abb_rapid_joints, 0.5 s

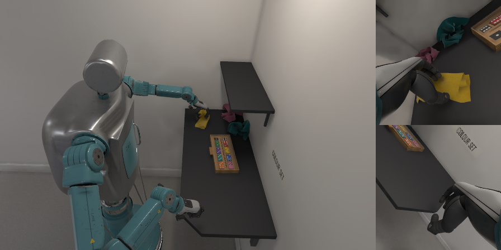R joints 25 57 -44 132 26 -69 47, 402 -216 73, 0 0 -100, 97 25 0, 23, tips 16 21 106, 16 73 108, 6 44 74. L joints 7 59 -4 91 43 -53 28, 474 530 47, 0 0 -100, -95 -32 0, 47, tips 15 -16 124, 21 -78 125, 4 -77 125. Torso joints 309. Base. Camera 384 -734 961, 0 79 -61, 100 2 3
T_ROB_R: MoveAbsJ [24.6,56.8,-44.4,132.0,25.6,-68.9,47.0], vmax, fine, tool0;
T_ROB_R: g_MoveTo 22.6;
T_ROB_R: Set_thumb [16.2,20.7,106.2];
T_ROB_R: Set_index [16.4,73.2,107.8];
T_ROB_R: Set_middle [6.4,43.5,74.2];
T_ROB_L: MoveAbsJ [6.9,59.2,-3.8,91.0,42.8,-53.2,27.5], vmax, fine, tool0;
T_ROB_L: g_MoveTo 46.8;
T_ROB_L: Set_thumb [14.7,-15.8,124.3];
T_ROB_L: Set_index [21.2,-77.8,125.5];
T_ROB_L: Set_middle [4.1,-77.3,125.0];
Set_torso [308.6];
Set_base [0.0,0.0,0.0];

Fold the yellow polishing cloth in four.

T_ROB_R: g_MoveTo 22.8;
T_ROB_R: Set_thumb [16.1,20.5,106.2];
T_ROB_R: Set_index [15.9,73.2,107.7];
T_ROB_R: Set_middle [6.4,43.5,74.3];
T_ROB_L: MoveAbsJ [8.5,56.7,-5.9,86.6,41.6,-50.2,25.4], vmax, fine, tool0;
T_ROB_L: g_MoveTo 46.4;
T_ROB_L: Set_thumb [14.6,-15.7,124.3];
T_ROB_L: Set_index [21.2,-78.1,125.5];
T_ROB_L: Set_middle [4.0,-77.4,124.9];
Set_base [0.0,-0.2,0.0];
